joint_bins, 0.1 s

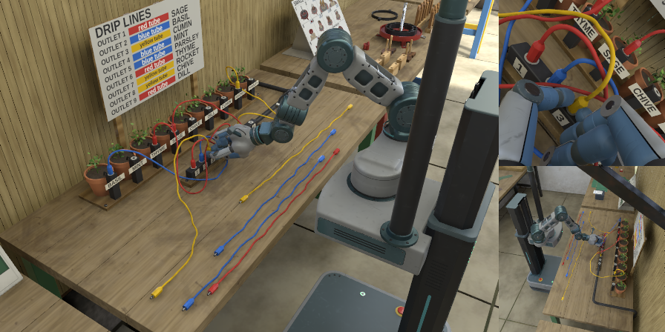R joints 91 -117 46 114 10 -43 104, 595 39 63, 85 26 -45, 27 -96 -5, 9, tips 0 -25 156, -17 0 123, 0 3 150, 23 0 94. Torso joints 550. Base. Camera -217 1057 916, 45 -68 -58, -84 -54 -1

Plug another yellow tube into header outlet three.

128 128 128 128 128 128 128 29 128 124 129 128 128 128 128 128 128 128 128 128 128 128 128 128
